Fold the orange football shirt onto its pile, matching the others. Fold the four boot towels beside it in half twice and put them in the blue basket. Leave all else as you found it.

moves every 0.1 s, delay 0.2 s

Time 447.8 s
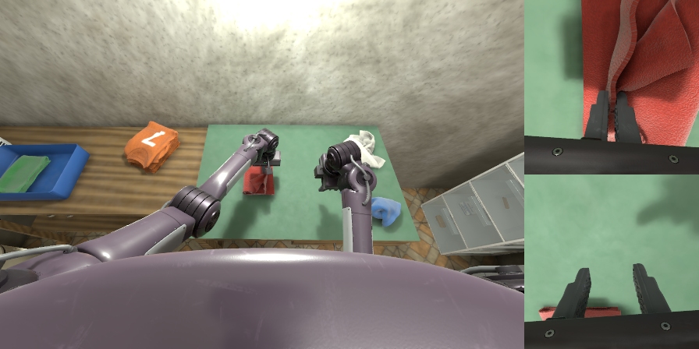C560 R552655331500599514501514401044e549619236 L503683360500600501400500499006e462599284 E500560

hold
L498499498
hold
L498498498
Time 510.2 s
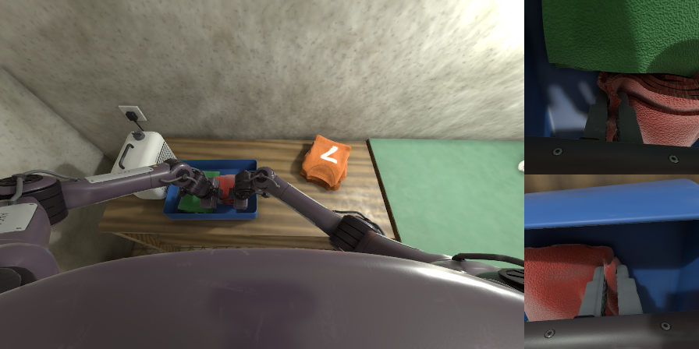C560 R474689328479597513499513401010e553610271 L456689328521597512501488599008e394578280 E500560

R503485502501501499500 L500484502502499501500
R502484503 L500484504502499501500
R502484504502500500500 L500484505502500501500
R503485505 L500483506503500500500
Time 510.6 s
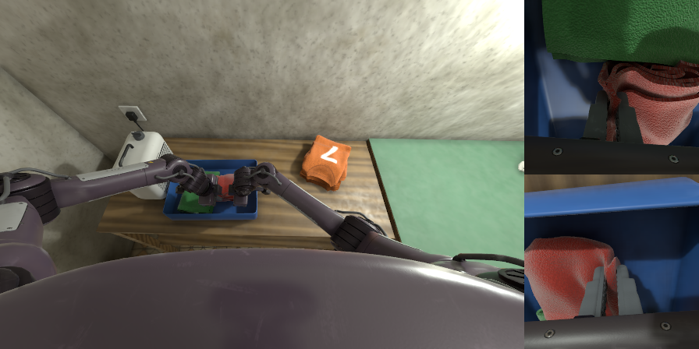C560 R475681330480597515498515401010e553611271 L456682330520597515500485599008e391576280 E500560

R504484506502500499500 L500483506503500500500
R504483507502500499500 L500483508503500501500
R504483508502500499500 L500482509503500501500
R504483509502500500500 L501482510503499501500
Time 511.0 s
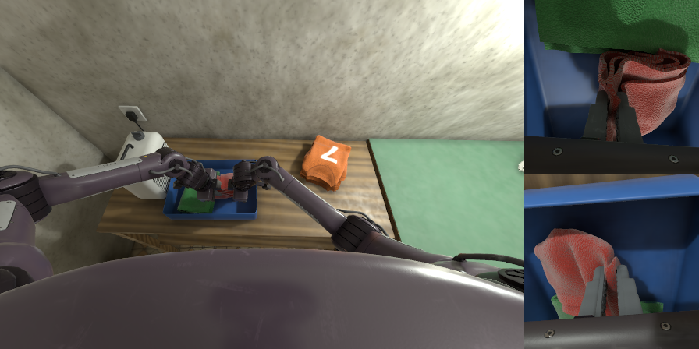C560 R475675332480596517499517402010e554611271 L456676333520596518501482598008e390573280 E500560

R505483510503500500500 L501482511503499500500
R505483511503500499500 L502482511503500500500
R505483512503500499500 L502482512503500501500
R505483512503500499500 L501482512504500501500e502492506
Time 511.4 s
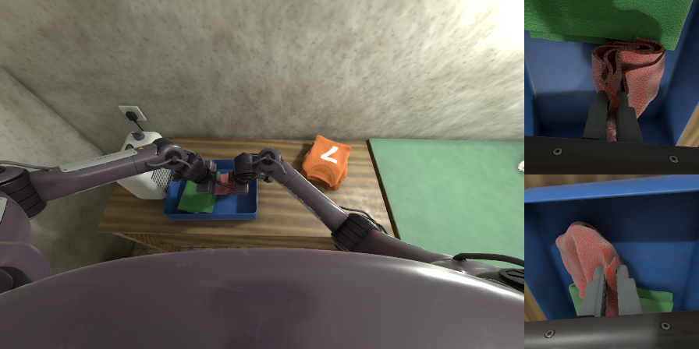C560 R476668337479596521499521402010e554610272 L457668337521596521501479598008e389571280 E500560

R506483512503500499500 L502483512
R506483511503500499500 L502483512503500500500
R505484511503500499500 L501483512504499501500
R505484511503501500500 L501483511504499501500
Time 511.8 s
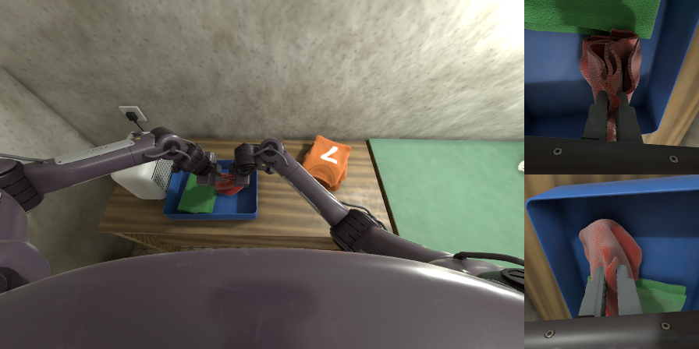C560 R478660343480595525499526403010e553609274 L459660343521595525501474597008e389568282 E500560

R505484511503500500500 L501483511504500501500
R505485511503500499500 L501484512504500501500
R505485511503500499500 L501485512
R505486510503500499500 L501486511503499500500
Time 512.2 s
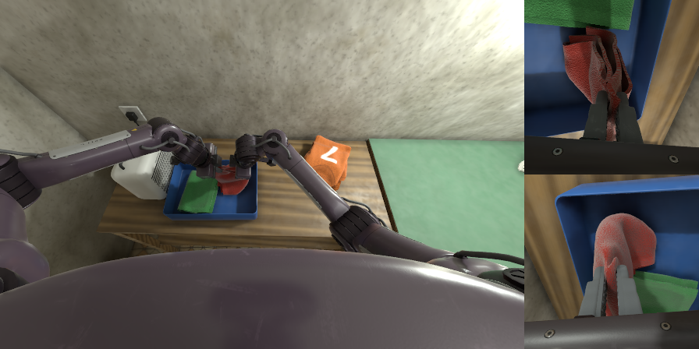C560 R478654348479594529499529404010e553607276 L460654348520593529501470595008e389566283 E500560

R505486510503500499500 L501486511504499500500
R505487510503501499500 L501487510504500501500
R505488509503501499500 L501487510503500501500
R505490509503500499500 L500488509
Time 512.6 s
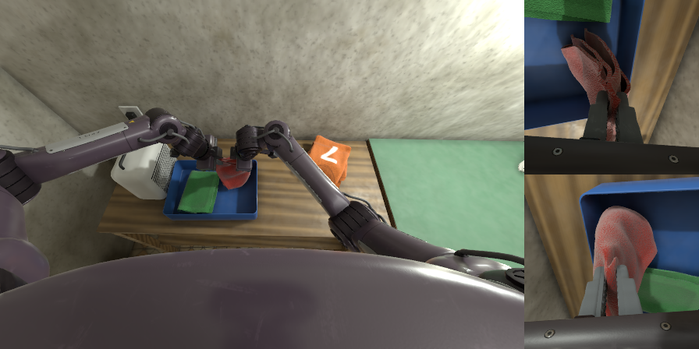C560 R480648353480592533499533406010e552606278 L461648353521592533501466594008e390565284 E500560

R505491508 L500490509503500501500
R505492507502500499500 L501491508
R504492506 L500492506502499500500
R504495503502500500500 L499494503502499500500
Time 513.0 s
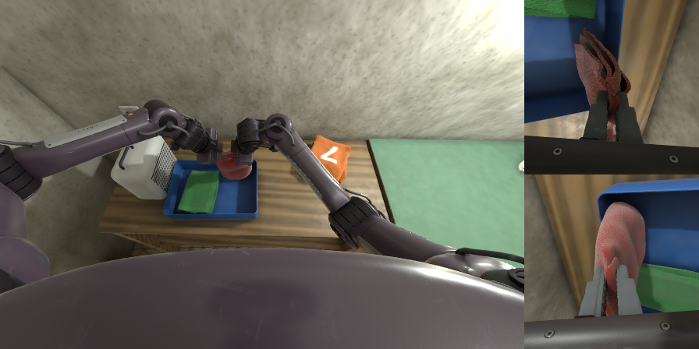C560 R480644356480591535499536407010e552605280 L461644357521591535501464593008e391564285 E500560

L499497501
hold
hold
hold
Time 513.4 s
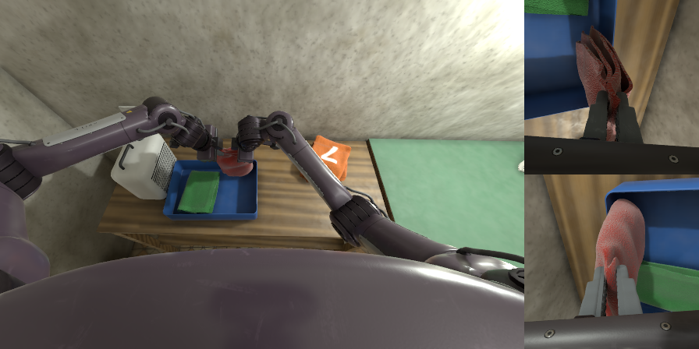C560 R481643357479591536499537407010e553605281 L462644357521591536500463593008e391564286 E500560

hold
hold
hold
hold
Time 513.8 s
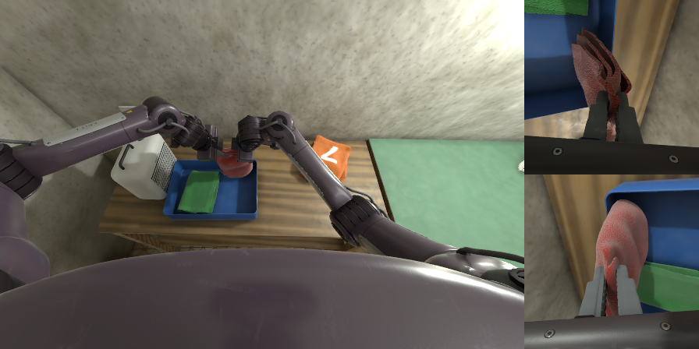C560 R481644357479591536499537407010e553605281 L462644357521591536500463593008e391564285 E500560

hold
hold
hold
hold
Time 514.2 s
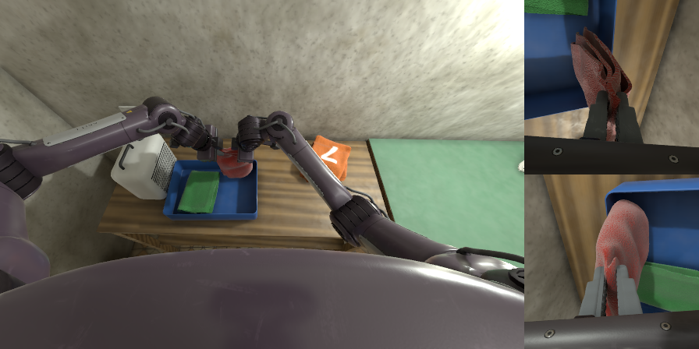C560 R481643357479591536499537407010e553605281 L462644357521591536500463593008e391564285 E500560

hold
hold
hold
hold
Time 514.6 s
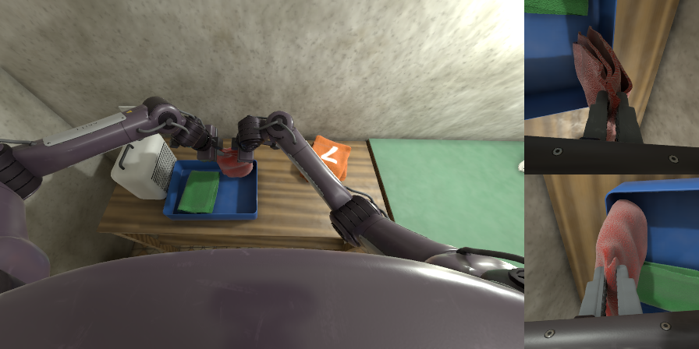C560 R481643357479591536499537407010e553605281 L462644357521591536500463593008e391564285 E500560

hold
hold
hold
hold
